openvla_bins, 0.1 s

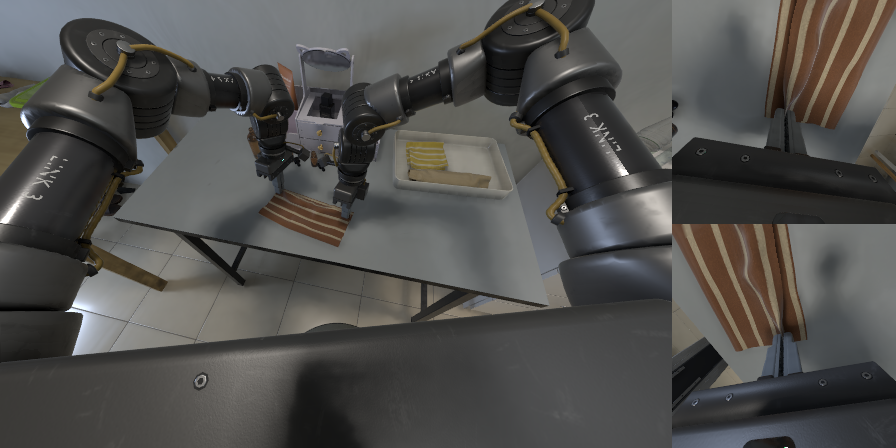R 29 -33 639, -6 65 76, 40 -68 62, 2. L -174 -110 687, -7 65 75, -40 67 -62, 3. Base. Head -5 58. Camera 555, 0 -53 -85

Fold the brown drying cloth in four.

128 128 128 128 128 128 0 128 128 128 128 128 128 0 128 128 128 128 128
